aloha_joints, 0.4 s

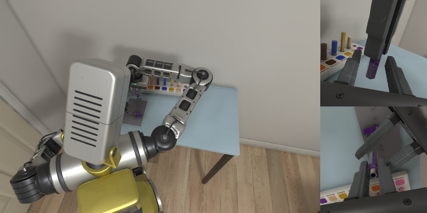R joints 106 56 -98 115 -80 91 -90, 393 -221 176, 0 0 -100, 51 86 0, 15. L joints 45 7 -67 86 -62 26 -71, 393 -223 149, -2 -100 0, -100 2 1, 40. Torso joints 354. Base. Camera -216 -89 999, 50 -22 -84, -35 -94 3
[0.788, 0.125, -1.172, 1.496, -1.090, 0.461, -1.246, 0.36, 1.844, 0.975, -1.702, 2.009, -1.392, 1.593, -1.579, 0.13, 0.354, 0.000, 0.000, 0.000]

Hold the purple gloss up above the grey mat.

[0.788, 0.125, -1.173, 1.496, -1.091, 0.461, -1.246, 0.00, 1.839, 0.977, -1.696, 2.008, -1.393, 1.594, -1.574, 0.00, 0.354, 0.000, 0.000, 0.000]
